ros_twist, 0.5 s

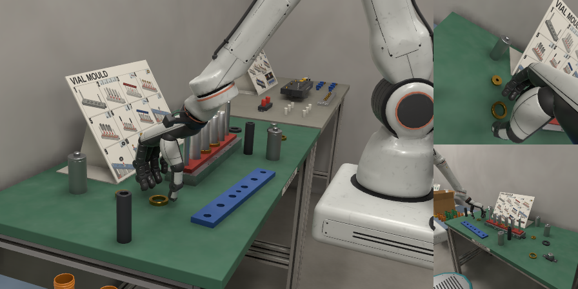R 562 112 42, 0 0 -100, 96 -28 0, 65, tips 21 23 177, 30 110 178, 6 110 178, -17 111 173, -39 114 155. Base. Camera 31 1015 480, 38 -88 -30, -91 -41 5

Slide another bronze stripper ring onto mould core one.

twist: {linear: {x: 0.000, y: 0.002, z: -0.029}, angular: {x: 0.00, y: 0.00, z: 0.00}}
gripper: {position: 0.065}
thumb: {thumb_x: 0.000, thumb_y: 0.000, thumb_z: 0.000}
index: {index_x: 0.000, index_y: 0.000, index_z: 0.000}
middle: {middle_x: 0.000, middle_y: 0.000, middle_z: 0.000}
ring: {ring_x: 0.000, ring_y: 0.000, ring_z: 0.000}
little: {little_x: 0.000, little_y: 0.000, little_z: 0.000}
cmd_vel: {linear: {x: 0.000, y: 0.000}, angular: {z: 0.000}}
